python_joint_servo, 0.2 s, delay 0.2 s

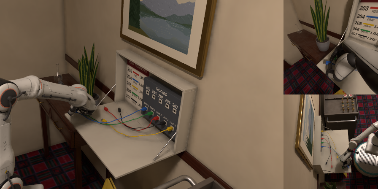R joints -47 2 117 44 33 -32, 351 519 33, -36 41 -84, 75 66 0, 1, tips 25 48 154, 27 78 156, 9 62 101, -14 57 90, -30 56 81. Torso joints 433. Base. Camera 298 -845 821, 27 86 -44, 96 -26 7
arm.servo_j([-0.813, 0.027, 2.035, 0.772, 0.573, -0.553])
arm.gripper.move(0.001)
arm.move_thumb(0.025, 0.048, 0.154)
arm.move_index(0.027, 0.078, 0.156)
arm.move_middle(0.009, 0.062, 0.101)
arm.move_ring(-0.014, 0.057, 0.090)
arm.move_little(-0.030, 0.056, 0.081)
torso.move(0.433)
base.move(0.000, 0.000, 0.000)

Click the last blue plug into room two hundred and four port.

arm.servo_j([-0.814, 0.020, 2.025, 0.744, 0.587, -0.530])
arm.gripper.move(0.000)
arm.move_thumb(0.027, 0.068, 0.145)
arm.move_index(0.030, 0.061, 0.146)
arm.move_middle(0.009, 0.062, 0.094)
arm.move_ring(-0.014, 0.058, 0.084)
arm.move_little(-0.030, 0.058, 0.076)
